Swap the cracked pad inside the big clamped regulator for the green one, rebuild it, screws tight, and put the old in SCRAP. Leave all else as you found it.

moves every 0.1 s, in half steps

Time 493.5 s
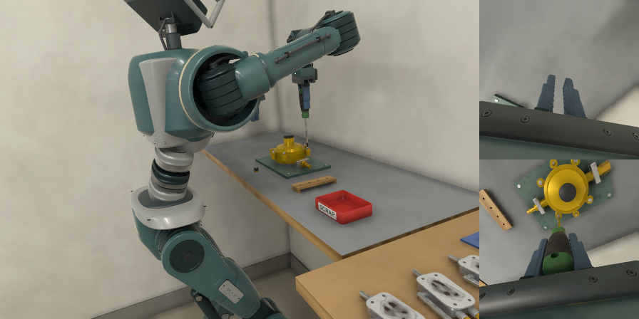C517 R553541533501600501477499597032e562488457 L511561615500600500572500570014e436509606

R498500501500386500500
R500500500500386500500e503510500
R500500500498386501500
R500500500498386501500
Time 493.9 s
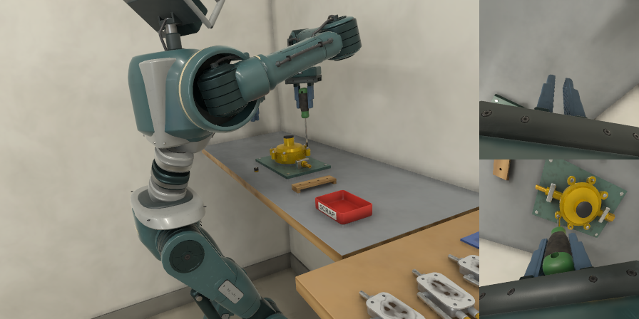C517 R553541533500600501412499547032e563491457 L511561615500600500572500570014e436509606

R500500500500384500500
R500498500501386502500
R499498498501388502500
R500500500500386500500
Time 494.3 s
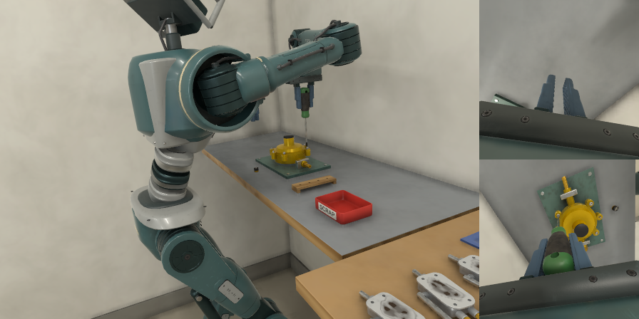C517 R553541533498600501407499464032e564494458 L511561615500600500572500570014e436509606

R500500500500384500500
R500500500498386501500
R500500500500386500500
R500500500500384500500
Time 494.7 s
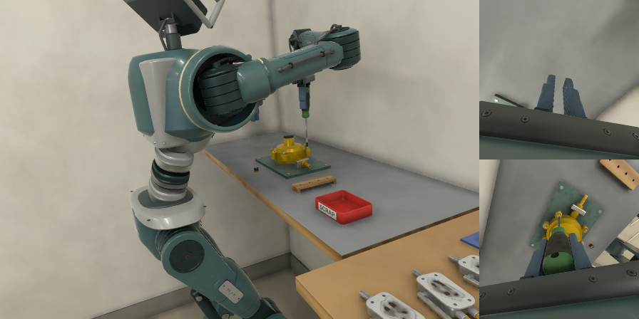C517 R553541533498600500467499406032e564497459 L511561615500600500572500570014e436509606

R499500498500386500500
R499500498498384501500
R500500500500386500500
R500500500500386500500
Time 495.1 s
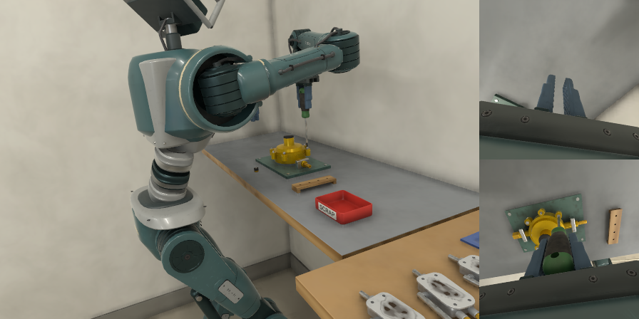C517 R553541532499600499540499408032e564498460 L511561615500600500572500570014e436509606

R500500500500392500500
R500506500500432500500
R500514500500476500500
hold
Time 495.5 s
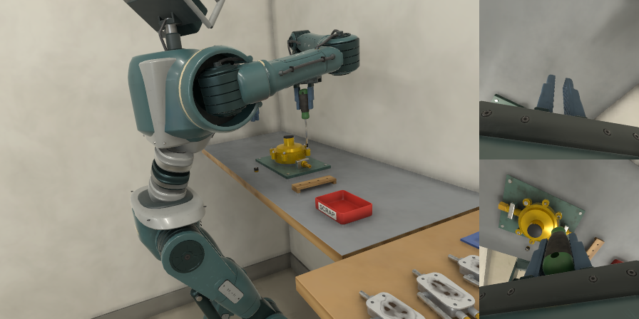C517 R553542532500600499586499448032e564500460 L511561615500600500572500570014e436509606

R500506500
hold
hold
R500506500500548500500
R500506500500596500500e500492497
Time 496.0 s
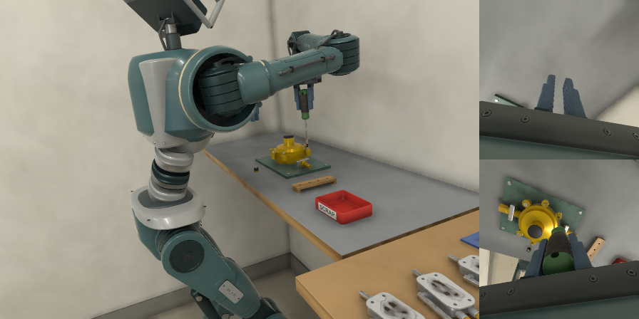C517 R553542532500600499578499438032e564500460 L511561615500600500572500570014e436509606

R501506502500614500500
R501506502500616500500
R500506500500618500500
R500506500500618500500
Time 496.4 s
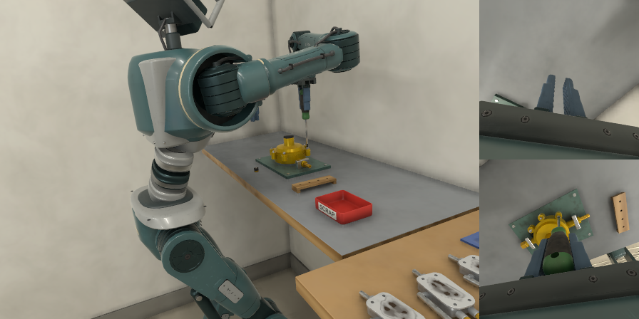C517 R553542533499600499505499400032e564498459 L511561615500600500572500570014e436509606

R500506500500616500500
R498506501500616500500
R498506501502616499500
R498506501502616499500
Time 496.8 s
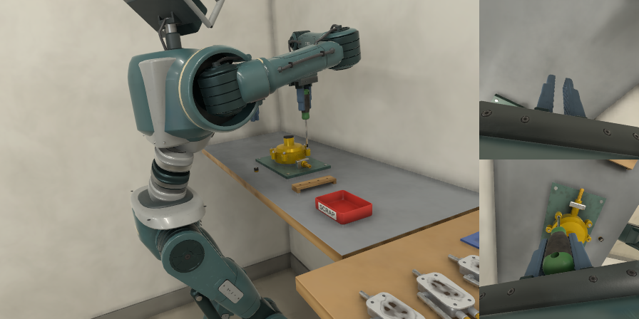C517 R553542533499600500428499430032e564496459 L511561615500600500572500570014e436509606

R501506502501618502500
R501506502501616502500
R501506502503616500500e499486496
R498506501502618499500
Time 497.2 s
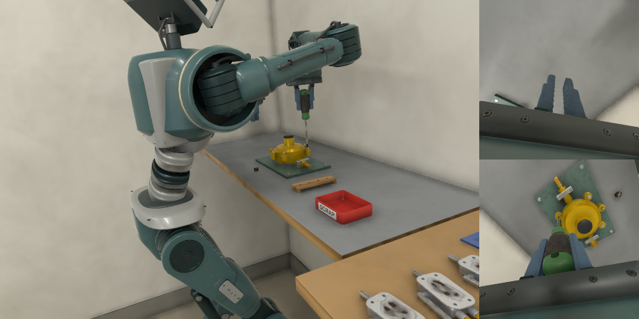C517 R553542533499600501400499509032e564494458 L511561615500600500572500570014e436509606

R501506502502618499500
R501506502502616499500
R501506502502616499500
R501506502502616499500
